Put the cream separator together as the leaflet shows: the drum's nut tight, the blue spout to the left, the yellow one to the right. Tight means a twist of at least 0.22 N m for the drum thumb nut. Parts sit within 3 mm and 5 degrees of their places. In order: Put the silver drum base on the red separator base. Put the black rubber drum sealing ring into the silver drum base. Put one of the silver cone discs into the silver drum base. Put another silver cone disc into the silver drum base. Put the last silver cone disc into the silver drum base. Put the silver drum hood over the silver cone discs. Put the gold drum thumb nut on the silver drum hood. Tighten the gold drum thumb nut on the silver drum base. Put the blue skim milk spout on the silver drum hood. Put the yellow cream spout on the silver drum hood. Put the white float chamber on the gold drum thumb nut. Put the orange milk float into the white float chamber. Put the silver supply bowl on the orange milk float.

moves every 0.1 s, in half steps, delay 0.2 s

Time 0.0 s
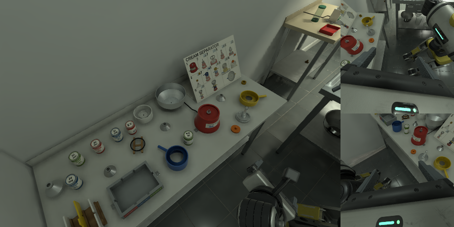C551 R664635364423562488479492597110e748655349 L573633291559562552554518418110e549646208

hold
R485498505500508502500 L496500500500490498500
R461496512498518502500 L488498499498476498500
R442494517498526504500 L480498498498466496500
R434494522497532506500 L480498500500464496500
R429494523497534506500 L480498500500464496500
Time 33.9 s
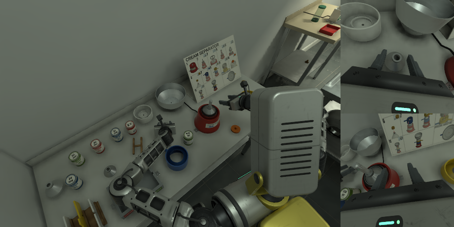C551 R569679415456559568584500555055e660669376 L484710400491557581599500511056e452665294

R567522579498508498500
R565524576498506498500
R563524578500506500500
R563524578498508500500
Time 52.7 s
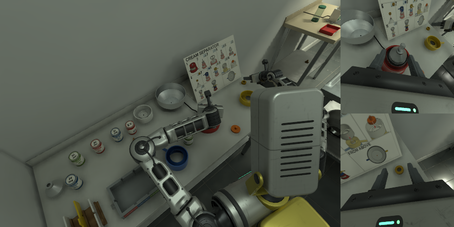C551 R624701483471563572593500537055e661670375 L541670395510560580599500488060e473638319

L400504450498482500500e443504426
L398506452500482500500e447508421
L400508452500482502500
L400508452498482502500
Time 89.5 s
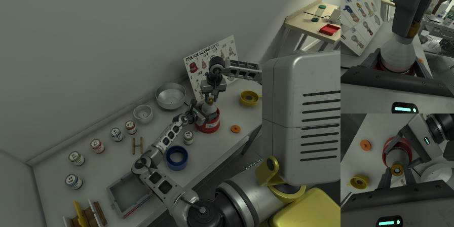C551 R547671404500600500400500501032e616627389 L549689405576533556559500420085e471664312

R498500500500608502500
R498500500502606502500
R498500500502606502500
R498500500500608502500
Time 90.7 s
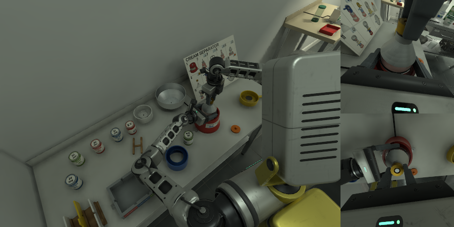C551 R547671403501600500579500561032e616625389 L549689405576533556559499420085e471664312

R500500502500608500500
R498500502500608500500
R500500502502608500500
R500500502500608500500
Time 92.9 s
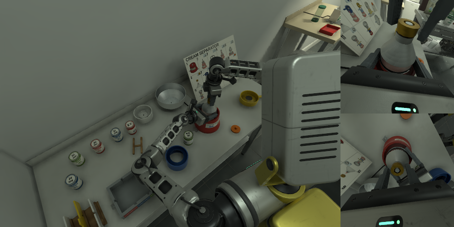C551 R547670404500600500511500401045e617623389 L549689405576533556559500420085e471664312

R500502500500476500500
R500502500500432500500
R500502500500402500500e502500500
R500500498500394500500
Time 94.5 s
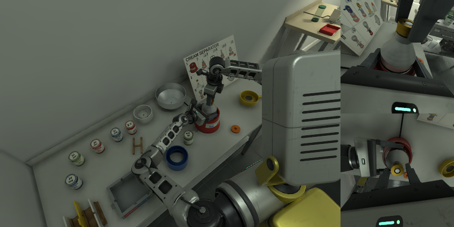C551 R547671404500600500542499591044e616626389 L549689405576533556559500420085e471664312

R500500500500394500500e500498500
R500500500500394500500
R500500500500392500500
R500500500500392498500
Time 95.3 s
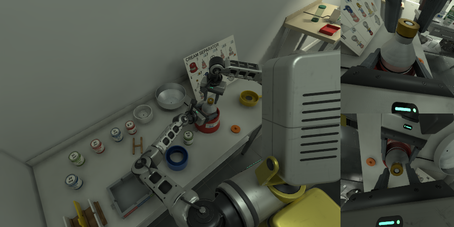C551 R546671404500600500406500535044e616627389 L549689405576533556559500420085e471664312

R500500500500392500500
R500500500500394500500
R500500500500394498500
R500500500500392498500
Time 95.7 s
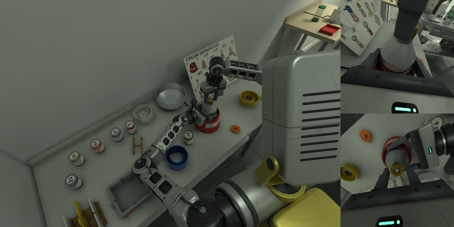C551 R547671403500600500411500455044e616628389 L549689405576533556559500420085e471664312

R500500500500416500500
R500500500500462500500
R500500500500492500500
hold
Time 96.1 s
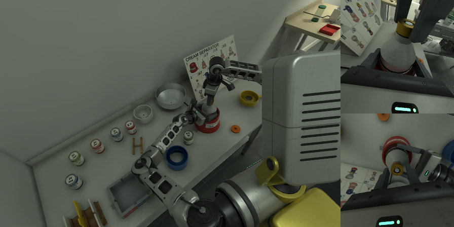C551 R547671404500600500459500409044e616628389 L549689405576533556559500420085e471664312

hold
hold
hold
R500502500
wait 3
R500500500500500500481
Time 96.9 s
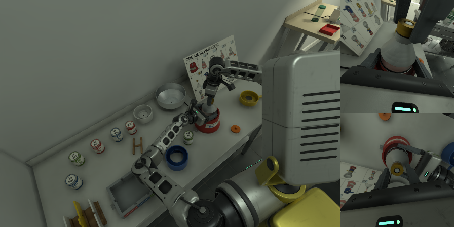C551 R546671404500600500459500409044e616628389 L549689405576533556559500420085e471664312

hold
hold
hold
R500500500500524500500
R500500500500568500492e506492499
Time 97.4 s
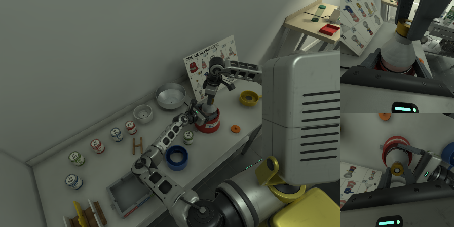C551 R547671404500600500459500409032e616628389 L549689405576533556559500420085e471664312

R500500500500598500500
R500500498500606500500
R500500498500606500500
R500500498500606502500
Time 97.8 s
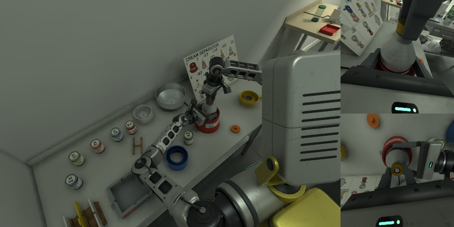C551 R547671404500600500424500435032e616627389 L549689405576533556559500420085e471664312

R500500500500606502500
R498500500500608502500
R498500500500608502500
R498500500500606502500
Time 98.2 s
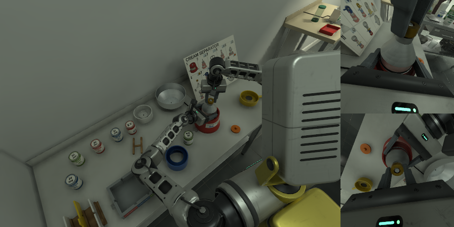C551 R547671404500600501401500511032e616627389 L549689405576533556559500420085e471664312

R498500500500606502500
R498500500500608502500
R498500500500608502500e500492500
R498500500502608502500
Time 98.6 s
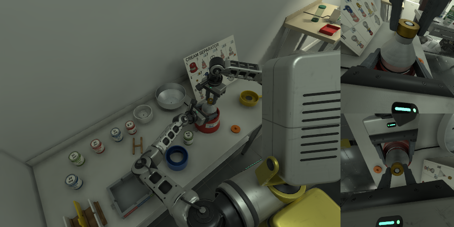C551 R547671404501600500440500580032e616627389 L549689405576533556559500420085e471664312

R498500500502608502500
R498500502500606502500
R498500502500606502500
R498500502502608502500
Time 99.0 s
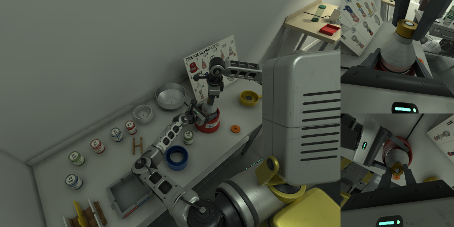C551 R547671403501600500518499598032e617626389 L549689405576533556559500420085e471664312

R498500502502608500500
R498500502502608500500
R498500502502608502500e504488498
R500500502502608502500
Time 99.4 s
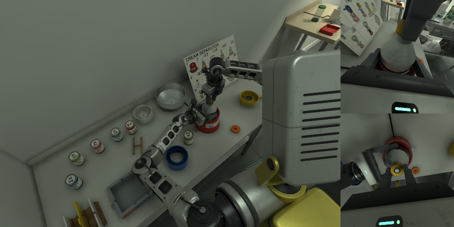C551 R547671403501600500584500554032e617626389 L549689405576533556559499420085e471664312

R500500502500606502500
R500500502500606500500
R500498502500608500500
R500498502502608500500
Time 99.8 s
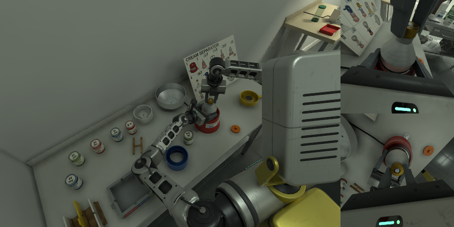C551 R547671403500600500597500475032e617624389 L549689405576533556559500420085e471663312

R500498502502608500500
R500498502500608500500
R500498500500582500500
R500498500502538500500
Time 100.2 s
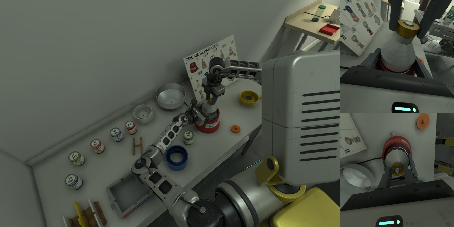C551 R547671403500600500548500412032e617623389 L549689405576533556559500420085e471664312

R500498500500510500500
R500498500500502500500
hold
hold
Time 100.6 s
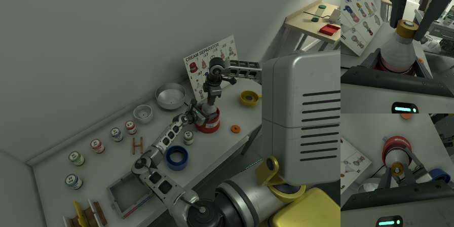C551 R547671404500600500512500401032e617623389 L549689405576533556559500420085e471664312

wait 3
R500496500
hold
hold
R500496500500500500514
R500496500500500500512
hold
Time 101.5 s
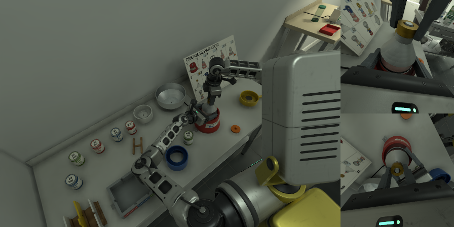C551 R547671403500600500511500401032e617623389 L549689405576533556559500420085e471664312

hold
R500502500500476500500
R500502500500432500500
R500502500500402500500
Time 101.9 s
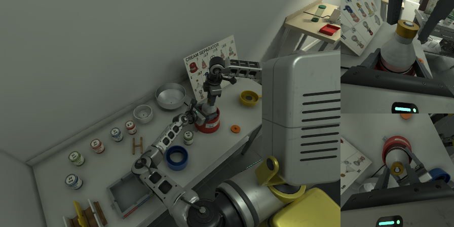C551 R546671404500600500514500401044e617623389 L549689405576533556560500420085e471664312

R500500500500394500500
R500498500502394500500
R500500500502394500500
R500500500500394498500
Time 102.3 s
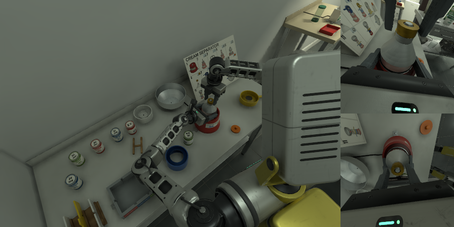C551 R546671404500600500576500435044e617624389 L549689405576533556559500420085e471664312

R500500500500394498500
R500500498500394500500
R502500498500394500500
R500500500500394500500
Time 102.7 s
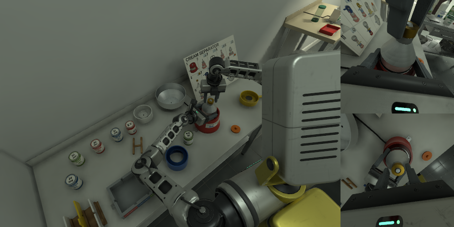C551 R546671404500600500599500511044e616625389 L549689405576533556559500420085e471664312

R500500500500394500500e498494500
R500500500500394500500
R500500500500394500500
R500500500500394500500
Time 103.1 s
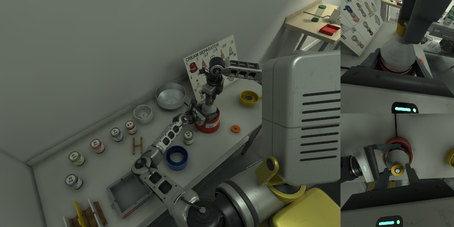C551 R547671403500600500560500580044e617625389 L549689405576533556559500420085e471664312

R500500500500394500500
R500500500500394500500
R500500500500394500500
R500500500500418500500
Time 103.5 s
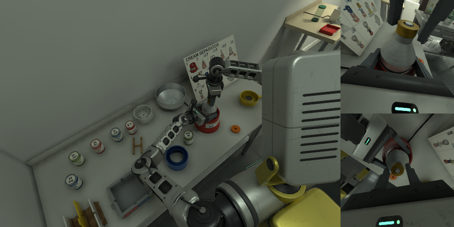C551 R547671403500600500484500599044e617626389 L549689405576533556559500420085e471664312

R500500500500462500500
hold
hold
hold
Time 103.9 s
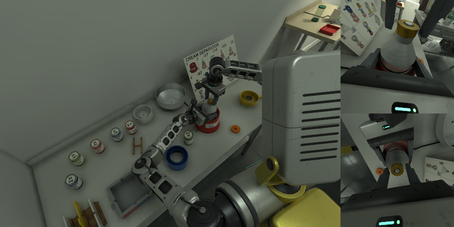C551 R547671403500600500440500580044e617627389 L549689405576533556559500420085e471664312

hold
R500502500
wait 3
R500500500500500500481
hold
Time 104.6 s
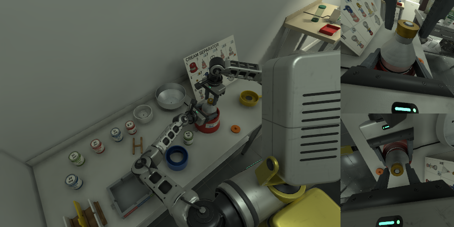C551 R547671403500600500441500580044e617627389 L549689405576533556559500420085e471664312

hold
hold
R500500500500522500492
R500500500500566500500
